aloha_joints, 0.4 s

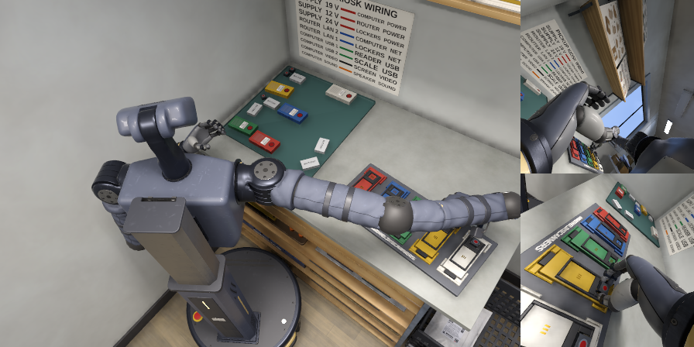R joints 89 110 -111 39 138 -97 -124, 97 -748 51, 0 0 -100, 66 75 0, 21, tips 15 27 124, 24 64 126, 6 63 125, -10 43 56, -22 41 51. L joints -7 12 -22 137 110 -45 19, 268 -23 281, -52 -77 38, -85 41 -34, 52, tips 15 -14 124, 21 -80 125, 4 -80 125, -12 -81 122, -27 -83 109. Torso joints 619. Base. Camera -494 -379 1154, 57 17 -80, 9 -99 -15
[-0.118, 0.207, -0.376, 2.388, 1.925, -0.792, 0.326, 0.54, 0.015, -0.014, 0.124, 0.021, -0.080, 0.125, 0.004, -0.080, 0.125, -0.012, -0.081, 0.122, -0.027, -0.083, 0.109, 1.557, 1.928, -1.946, 0.685, 2.417, -1.695, -2.167, 0.22, 0.015, 0.027, 0.124, 0.024, 0.064, 0.126, 0.006, 0.063, 0.125, -0.010, 0.043, 0.056, -0.022, 0.041, 0.051, 0.619, 0.000, 0.000, 0.000]

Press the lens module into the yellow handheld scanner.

[-0.118, 0.207, -0.375, 2.388, 1.926, -0.792, 0.325, 0.54, 0.015, -0.013, 0.124, 0.021, -0.080, 0.125, 0.004, -0.080, 0.125, -0.012, -0.080, 0.122, -0.028, -0.084, 0.110, 1.514, 1.947, -1.865, 0.726, 2.396, -1.703, -2.131, 0.28, 0.015, 0.026, 0.124, 0.024, 0.068, 0.126, 0.006, 0.067, 0.125, -0.010, 0.041, 0.059, -0.021, 0.039, 0.054, 0.619, 0.000, 0.000, 0.000]
